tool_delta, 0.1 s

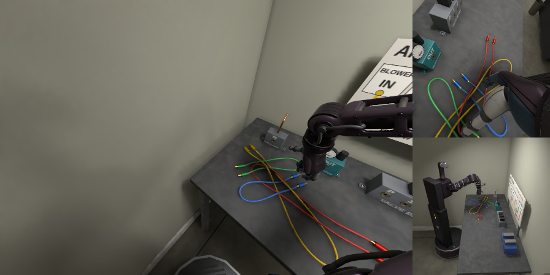R 314 380 283, -7 83 56, 40 53 -75, 81, tips 13 -11 103, 20 89 104, 5 90 105, -9 33 56, -18 33 50. Base. Head -7 43. Camera 538, 0 69 73, 100 0 0

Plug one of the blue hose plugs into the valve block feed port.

R490495504497498494500t500500500m500500500r500500500l500500500 B500500500
